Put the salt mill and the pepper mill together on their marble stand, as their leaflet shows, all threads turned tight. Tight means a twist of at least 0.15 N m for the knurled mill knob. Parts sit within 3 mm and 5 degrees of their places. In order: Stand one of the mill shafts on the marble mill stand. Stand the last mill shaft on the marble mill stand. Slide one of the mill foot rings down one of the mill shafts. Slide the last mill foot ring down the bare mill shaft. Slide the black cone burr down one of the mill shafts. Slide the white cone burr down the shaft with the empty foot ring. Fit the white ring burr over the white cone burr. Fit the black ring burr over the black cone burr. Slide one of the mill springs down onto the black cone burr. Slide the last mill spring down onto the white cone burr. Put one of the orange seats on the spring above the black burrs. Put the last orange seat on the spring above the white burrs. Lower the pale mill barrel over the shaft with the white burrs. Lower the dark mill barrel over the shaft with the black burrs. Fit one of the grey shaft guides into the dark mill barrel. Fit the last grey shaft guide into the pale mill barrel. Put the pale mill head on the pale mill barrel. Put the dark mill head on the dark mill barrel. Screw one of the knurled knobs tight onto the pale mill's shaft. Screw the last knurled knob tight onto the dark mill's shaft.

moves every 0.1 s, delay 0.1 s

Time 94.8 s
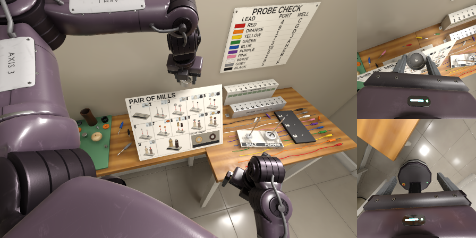C550 R555652288500600500583500445110e551629201 L508592376510589544598500479051e436525330 E533549

B513462437
B512466444
B510471452
B508477461
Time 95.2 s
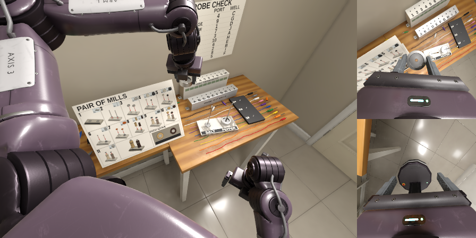C550 R555651288500600500583500445110e550629202 L508592376510589544598500479051e433525330 E533549

B507484471
B505490483
B502496493
hold
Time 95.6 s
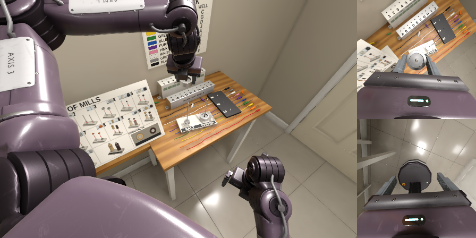C550 R555652288500600500583500445110e548629204 L508591376510589545598500479051e430525329 E533549

hold
hold
hold
hold
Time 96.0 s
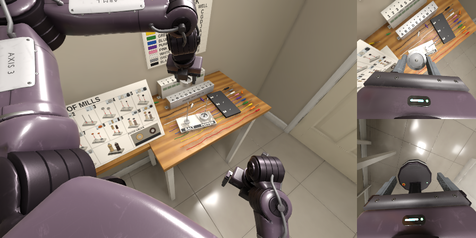C550 R556651288500600500583500445110e550629204 L509592376510589544598500479051e431525329 E533549

hold
hold
hold
L500505499500499500500
